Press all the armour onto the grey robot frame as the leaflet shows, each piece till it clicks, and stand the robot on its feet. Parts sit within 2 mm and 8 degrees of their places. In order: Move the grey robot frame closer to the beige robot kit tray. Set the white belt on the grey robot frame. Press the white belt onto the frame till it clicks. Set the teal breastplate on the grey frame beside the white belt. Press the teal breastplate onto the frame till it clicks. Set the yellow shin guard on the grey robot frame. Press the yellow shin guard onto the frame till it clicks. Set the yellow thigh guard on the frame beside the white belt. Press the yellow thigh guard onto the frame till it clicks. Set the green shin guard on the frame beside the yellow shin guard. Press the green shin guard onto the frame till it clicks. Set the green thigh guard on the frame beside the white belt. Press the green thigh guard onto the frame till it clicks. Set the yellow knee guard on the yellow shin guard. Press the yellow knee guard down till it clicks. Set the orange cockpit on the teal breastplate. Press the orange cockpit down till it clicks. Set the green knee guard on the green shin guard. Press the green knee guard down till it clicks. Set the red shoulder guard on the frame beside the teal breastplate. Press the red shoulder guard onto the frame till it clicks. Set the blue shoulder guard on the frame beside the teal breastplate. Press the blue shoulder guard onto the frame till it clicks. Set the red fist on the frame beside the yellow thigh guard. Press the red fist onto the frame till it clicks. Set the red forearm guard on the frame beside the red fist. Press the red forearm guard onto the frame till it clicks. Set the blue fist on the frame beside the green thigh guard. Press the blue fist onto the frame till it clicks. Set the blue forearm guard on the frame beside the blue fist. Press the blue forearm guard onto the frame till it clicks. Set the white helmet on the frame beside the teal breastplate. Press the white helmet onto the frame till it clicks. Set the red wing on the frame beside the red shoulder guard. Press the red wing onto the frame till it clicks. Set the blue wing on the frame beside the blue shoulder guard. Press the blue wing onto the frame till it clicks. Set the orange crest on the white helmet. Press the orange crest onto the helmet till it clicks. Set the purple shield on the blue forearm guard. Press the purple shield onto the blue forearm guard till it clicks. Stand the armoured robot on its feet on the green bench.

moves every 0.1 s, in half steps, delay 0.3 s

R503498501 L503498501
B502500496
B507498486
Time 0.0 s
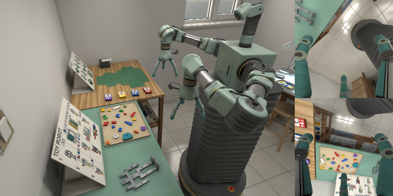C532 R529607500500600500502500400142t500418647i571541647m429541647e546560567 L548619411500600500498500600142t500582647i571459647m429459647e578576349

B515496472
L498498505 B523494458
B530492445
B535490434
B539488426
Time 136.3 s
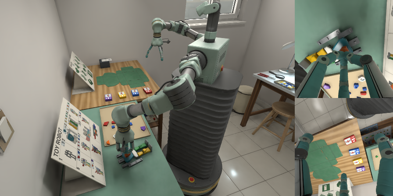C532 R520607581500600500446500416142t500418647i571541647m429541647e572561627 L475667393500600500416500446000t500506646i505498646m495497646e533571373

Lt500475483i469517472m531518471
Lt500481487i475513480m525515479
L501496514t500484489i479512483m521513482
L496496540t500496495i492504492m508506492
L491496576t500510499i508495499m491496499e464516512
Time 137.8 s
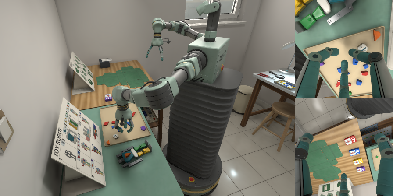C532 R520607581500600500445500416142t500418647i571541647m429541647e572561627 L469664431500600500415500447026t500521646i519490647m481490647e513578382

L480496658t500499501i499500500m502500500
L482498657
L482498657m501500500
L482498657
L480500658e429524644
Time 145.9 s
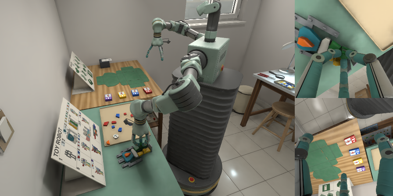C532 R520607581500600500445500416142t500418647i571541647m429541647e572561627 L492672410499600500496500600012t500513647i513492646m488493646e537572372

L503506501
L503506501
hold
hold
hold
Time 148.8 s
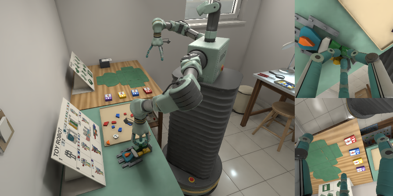C532 R520607581500600500445500416142t500418647i571541647m429541647e572561627 L492671410499600500496500600018t500517647i515491647m485492647e537572372

L502498499t500495500i494503500m505503500
L502498499499500498500t500494499i495503499m505503499
L501498497t500496498i494503497m505503497
L502502499t500493497i490506495m509505495
L502508499t500495498i493504496m506504497
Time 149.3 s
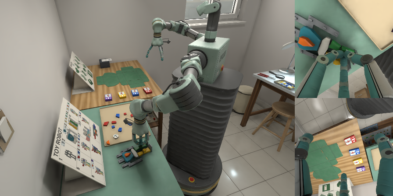C532 R520607581500600500446500416142t500418647i571541647m429541647e572561627 L492671410499600500496500600001t500509647i507496648m493496647e537572372

L503514501
L503518501t500496498
L503522501m506503497
L503526501
hold
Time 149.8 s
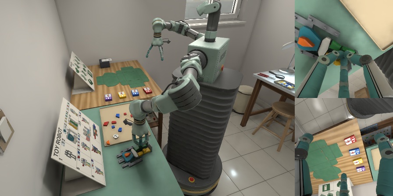C532 R521607581500600500446500416142t500418647i571541647m429541647e572561627 L492672409500600500496500600000t500507647i506496648m493496647e536572372

Lt500493497i490505495m509505496
L502516499e497512499
L502504499
L504490499
L504476499m509505495
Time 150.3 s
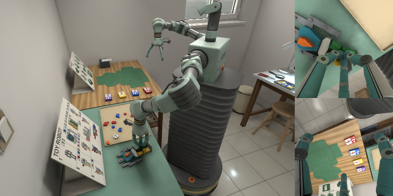C532 R521607582500600500446500416142t500418647i571541647m429541647e572561627 L492673410499600499496501600000t500507647i507497647m493496647e535572373

L502456499
L504440500t500493496i490506494m510505494
L505448502t500492496i489506494m511506494
L505468502t500491495i488507493m512507493
Lt500491495i487508492m513507492
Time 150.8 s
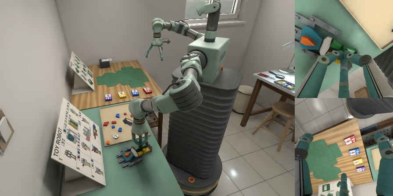C532 R520607581500600500446500416142t500418647i571541647m429541647e572561627 L492669409500600500496500600000t500507647i506497647m494497647e537572372

Lt500490494i486508491m514508491
Lt500489494i485509490m515508490
Lt500495498i492504496m507504496
L495496509500490500500t500497498i494503496m505503496
L479494523500474500500t500507499i504498498m496498498
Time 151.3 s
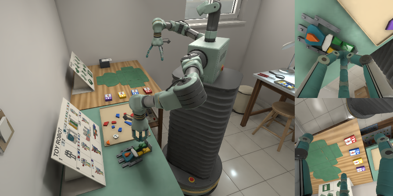C532 R520607581500600500445500416142t500418647i571541647m429541647e572561627 L492665410500600500496500600000t500507647i506497647m494497647e540570371

L455494543500452500500t500516499i514492499m486492499
L432494563500436500500t500518500i517490500m483490500
L413496579500424500500e399546533
L404496589500418500500m493495501
L401496592501410502500i503498500
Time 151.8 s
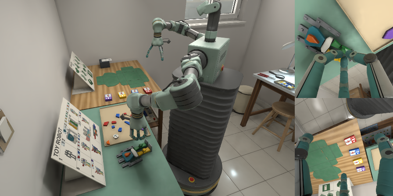C532 R521607581500600500445500416142t500418647i571541647m429541647e572561627 L488664413500600500481500598014t500517646i512493646m488493646e537571372

L399496593501404502500
L399496593501400502500
L400496595500398500500
L400496595500398500500
L400496595498400501500
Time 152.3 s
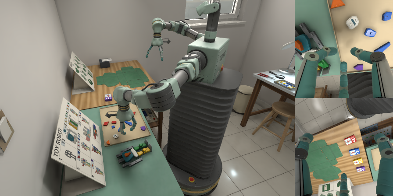C532 R520607581500600500446500416142t500418647i571541647m429541647e572561627 L469664430500600500430500572037t500526647i523487647m477486647e516579380

L399500593498404501500
L399502593499410503500e408522605
L404512589501414502500e414520609
L411524584501420502500e428528606
L430536568501434502500e442532594
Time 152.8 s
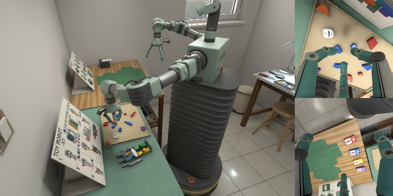C532 R520607581500600500445500416142t500418647i571541647m429541647e572561627 L448664448501600500401501513037t500526647i523487647m477486647e496584396

L454542546499454503500
L475538525499474503500
hold
hold
L503500501
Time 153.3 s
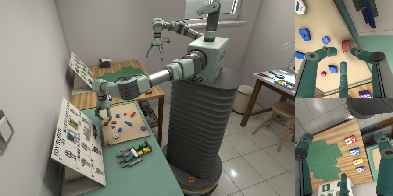C532 R520607581500600500445500416142t500418647i571541647m429541647e572560627 L433671462500600500406500467037t500526647i523487647m477486647e483589414

L503498501500500500500
hold
L503496501
L504498500
L504504500
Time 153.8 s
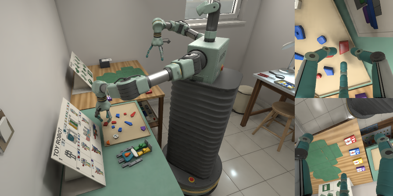C532 R520607581500600500446500416142t500418647i571541647m429541647e572560627 L432673462500600500407500464037t500526647i523487647m477486647e482591417

L506512500
L506518500
L506520500
L504518499
L504514500
L509506501
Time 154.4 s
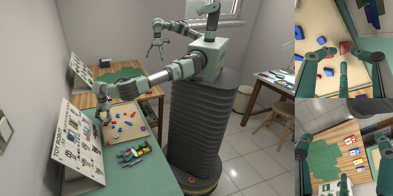C532 R520607581500600500445500416142t500418647i571541647m429541647e572561627 L432674462500600500407500464037t500526647i523487647m477486647e482592417

L515502500
L520498501
L522498500
L517496500
hold
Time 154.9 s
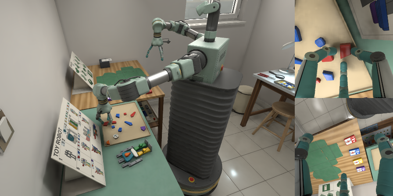C532 R520607581500600500445500416142t500418647i571541647m429541647e572561627 L433678462500600500407500464037t500526647i523487647m477486647e482593417

L504488500
L500480500
L500470500
L502466499
L503472501
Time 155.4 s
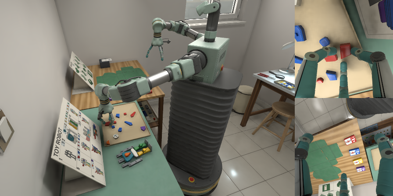C532 R520607581500600500446500416142t500418647i571541647m429541647e572561627 L436678462500600500407500464037t500526647i523487647m477486647e482593416

L503480501
hold
hold
hold
L499496492500482500500
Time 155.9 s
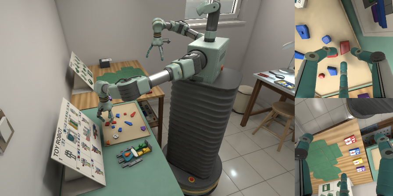C532 R520607581500600500446500416142t500418647i571541647m429541647e572561627 L435673462500600500407500464037t500526647i523487647m477486647e483591415

L494496485500470500500
L494498485500468500500
L498498490
hold
L502496499
